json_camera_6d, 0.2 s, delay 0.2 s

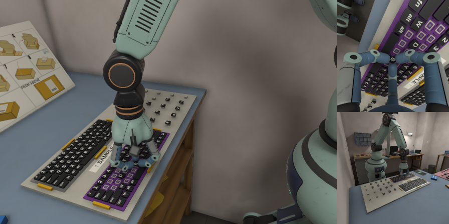R -81 130 598, 1 86 52, -95 -15 28, 13, tips 0 -15 132, 13 7 133, -12 6 133. Base. Camera 435, -2 -85 -52
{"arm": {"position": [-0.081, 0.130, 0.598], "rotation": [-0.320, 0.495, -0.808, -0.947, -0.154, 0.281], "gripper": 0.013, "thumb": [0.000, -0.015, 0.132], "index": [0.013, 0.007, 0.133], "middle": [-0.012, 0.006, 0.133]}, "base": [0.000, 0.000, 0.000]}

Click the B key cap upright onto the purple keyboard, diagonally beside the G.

{"arm": {"position": [-0.081, 0.130, 0.598], "rotation": [-0.320, 0.495, -0.808, -0.947, -0.154, 0.281], "gripper": 0.025, "thumb": [0.000, -0.021, 0.132], "index": [0.018, 0.010, 0.133], "middle": [-0.018, 0.010, 0.133]}, "base": [0.000, 0.000, 0.000]}
